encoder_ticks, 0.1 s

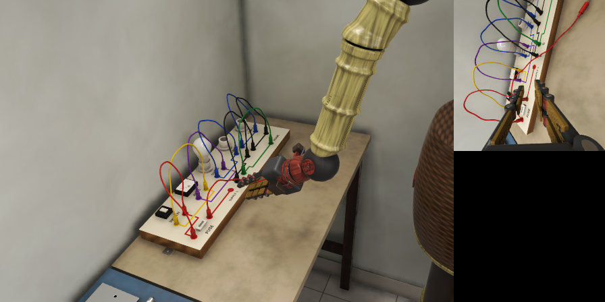R joints -32 10 86 67 -123 43 49, 598 165 126, 77 -19 -61, -64 -26 -73, 25. Torso joints 398. Base. Camera 145 1004 878, 43 -71 -55, -88 -46 -9
1689,2165,3029,2814,646,2532,2609,25,398,0,0,2048

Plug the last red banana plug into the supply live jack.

1707,2132,3011,2830,780,2469,2710,25,398,0,0,2048
